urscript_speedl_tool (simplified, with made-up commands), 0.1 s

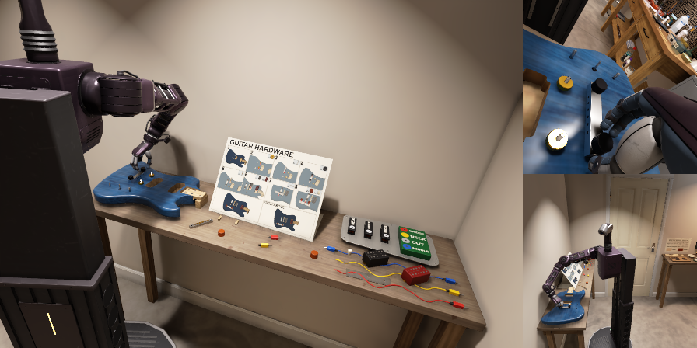R -477 572 1159, 0 100 0, -71 0 -70, 30, tips 12 18 105, 20 60 105, 5 60 105, -8 33 56, -18 33 50. Base. Camera 657, 3 44 90, 100 -7 0

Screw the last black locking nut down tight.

speedl(in_tool([0.000, 0.000, 0.000, 0.00, 0.00, 0.00]), a=5)
rq_move(168)
set_thumb([0.003, 0.025, 0.001])
set_index([-0.001, -0.013, -0.001])
set_middle([0.000, -0.019, 0.000])
set_ring([0.000, 0.000, 0.000])
set_little([0.000, 0.000, 0.000])
set_base([0.000, 0.000, 0.00])
